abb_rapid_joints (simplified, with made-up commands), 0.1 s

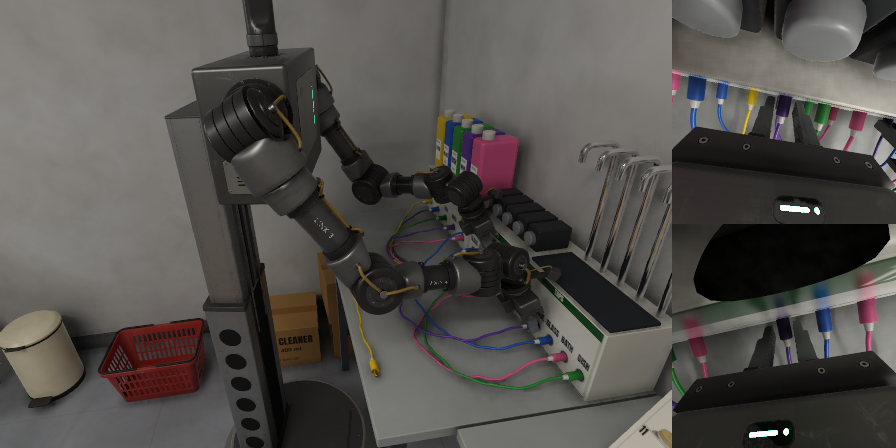R joints 29 1 -22 65 -19 -66 27, 650 -121 54, 41 9 -91, 22 -97 1, 26. L joints 27 4 -31 87 -22 -90 65, 597 114 127, 41 10 -91, 22 -97 -1, 26. Torso joints 928. Base. Camera 292 -913 745, -11 88 -46, 99 9 -6
T_ROB_R: MoveAbsJ [29.3,1.1,-21.6,64.9,-18.9,-66.1,27.2], v10, fine, tool0;
T_ROB_R: g_MoveTo 26.1;
T_ROB_L: MoveAbsJ [27.3,4.1,-31.4,86.7,-22.2,-89.9,64.9], v10, fine, tool0;
T_ROB_L: g_MoveTo 26.1;
Set_torso [927.9];
Set_base [0.0,0.0,0.0];

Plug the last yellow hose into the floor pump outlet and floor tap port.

T_ROB_R: MoveAbsJ [27.1,1.2,-19.2,71.9,-21.3,-71.3,27.7], v300, fine, tool0;
T_ROB_L: MoveAbsJ [25.5,2.7,-28.0,91.7,-23.2,-94.1,62.9], v200, fine, tool0;
Set_base [0.1,0.0,0.0];
